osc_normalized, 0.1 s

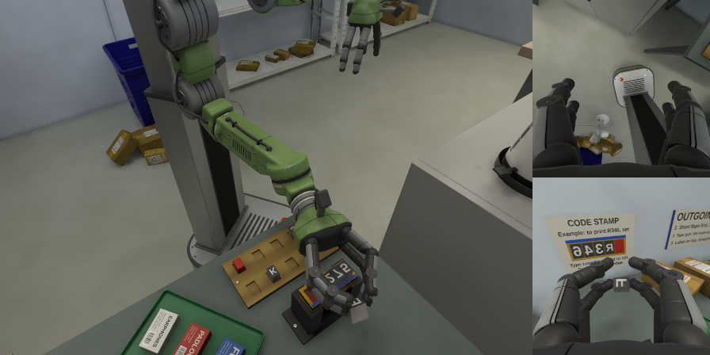R 485 -496 983, 66 -75 -8, -75 -66 -1, 20, tips 18 -18 146, 18 18 146, -18 19 147, -18 -19 147. L 360 140 1049, 5 -7 -100, -20 -98 6, 126, tips 18 74 147, 18 -74 147, -18 -74 147, -18 74 147. Base. Camera 464 -723 1416, -31 65 -69, 92 39 -5

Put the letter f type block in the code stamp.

[-0.028, 0.021, -0.004, 0.046, -0.037, -0.098, 0.68, 0.000, 0.000, 0.000, 0.000, 0.000, 0.000, 0.000, 0.000, 0.000, 0.000, 0.007, -0.001, 0.000, 0.000, 0.000, 0.000, 0.000, 0.000, -1.00, 0.000, 0.000, 0.000, 0.000, 0.000, 0.000, 0.000, 0.000, 0.000, 0.000, 0.000, 0.000, 0.000, 0.000, 0.000]
